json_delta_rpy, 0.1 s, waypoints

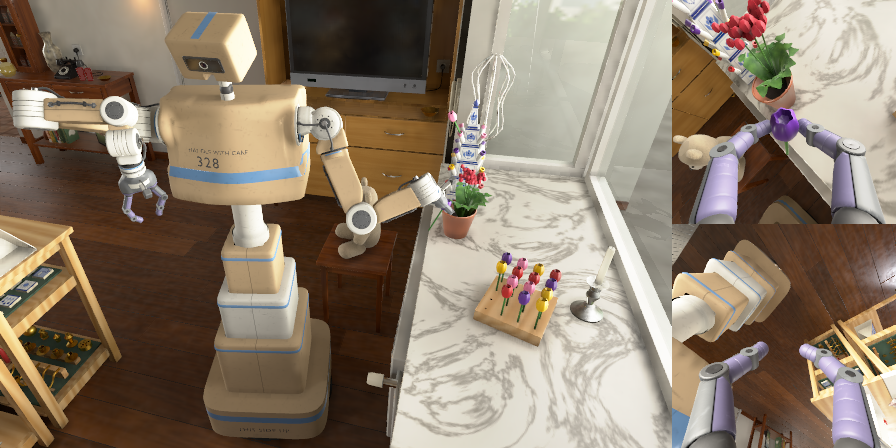R 245 -205 435, -15 -5 -99, 62 -78 -5, 36, tips 0 -27 146, 0 26 147. L -108 683 255, -61 43 -66, 76 56 -34, 26, tips 0 22 145, 0 -20 146. Base. Camera 1269 385 1110, -82 -5 -56, -5 100 -2

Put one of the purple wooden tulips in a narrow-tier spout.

{"right": {"position": {"x": 0.1, "y": -0.4, "z": -0.4}, "rotation": {"roll": 0.1, "pitch": -0.2, "yaw": -0.1}, "grip": 0.28, "thumb": {"thumb_x": 0.0, "thumb_y": -1.5, "thumb_z": -0.1}, "index": {"index_x": 0.0, "index_y": -0.1, "index_z": 0.0}}, "left": {"position": {"x": -99.6, "y": -8.4, "z": 35.1}, "rotation": {"roll": 3.8, "pitch": 5.1, "yaw": 2.2}, "grip": 0.08, "thumb": {"thumb_x": 0.0, "thumb_y": -10.2, "thumb_z": -3.1}, "index": {"index_x": 0.0, "index_y": 14.4, "index_z": -4.6}}, "base": {"forward": -0.1, "left": -0.3, "turn_left": -0.1}}
